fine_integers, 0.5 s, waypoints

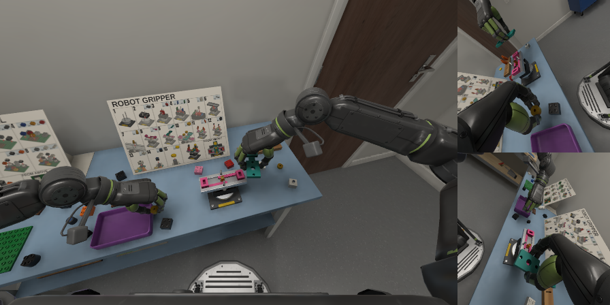R 391 -72 1011, 1 -1 -100, 3 100 -1, 34, tips 14 23 124, 22 72 125, 6 72 125, -10 43 56, -22 42 50. L 296 231 914, 1 0 -100, -40 92 0, 15, tips 14 -33 123, 24 -62 125, 5 -63 125, -10 -43 56, -22 -42 51. Base. Head 0 49. Camera 100 1 1402, 66 0 -75, 0 -100 0
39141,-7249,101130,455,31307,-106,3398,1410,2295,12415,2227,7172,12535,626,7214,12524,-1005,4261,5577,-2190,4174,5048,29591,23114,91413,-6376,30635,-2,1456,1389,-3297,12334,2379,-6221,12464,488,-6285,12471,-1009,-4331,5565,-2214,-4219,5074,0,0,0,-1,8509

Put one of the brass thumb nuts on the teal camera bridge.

41197,2489,98321,-4052,31065,16,1976,1843,5374,11400,2144,5424,12081,537,5656,12003,-1055,4213,5638,-2140,4134,5132,29597,23184,91420,-6375,30626,-7,79,1762,-6033,11211,2150,-4814,11983,516,-4767,11770,-1041,-4265,5575,-2136,-4126,5080,-9,15,2,-17,8499
